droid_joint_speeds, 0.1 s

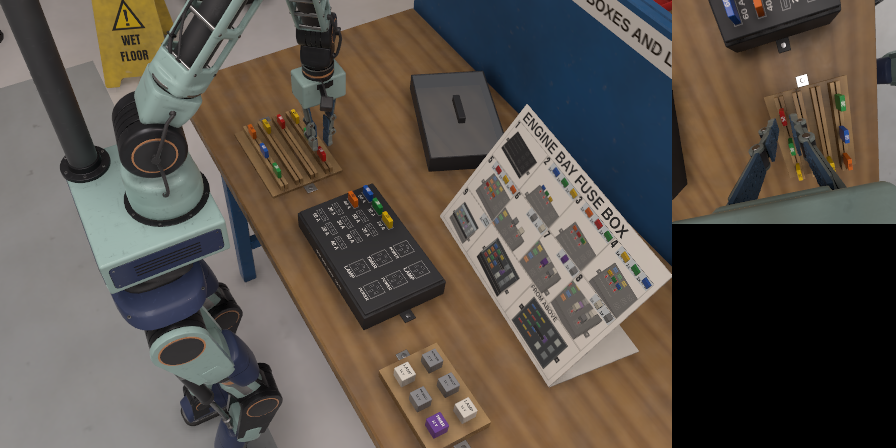R joints 8 33 33 126 -36 30 -39, 391 130 83, 0 0 -100, -100 -1 0, 22. Torso joints 430. Base. Camera -72 -873 1156, 28 56 -78, 89 -45 -1

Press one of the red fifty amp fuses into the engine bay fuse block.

[0.00, 0.00, 0.00, 0.00, 0.00, 0.00, 0.00, 0.84, 0.000, 0.000, 0.000, 0.00]
